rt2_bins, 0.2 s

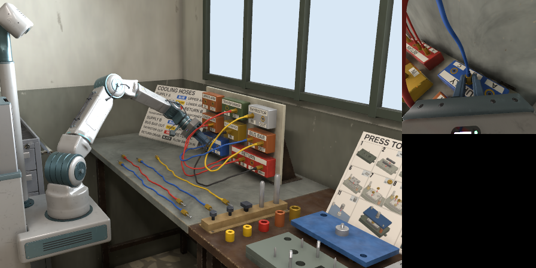R 726 140 73, 53 -54 -65, 0 77 -64, 15. Base. Camera -266 -1459 611, 50 83 -25, 86 -51 0

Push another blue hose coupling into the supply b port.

0 128 128 128 128 128 128 195 128 128 128
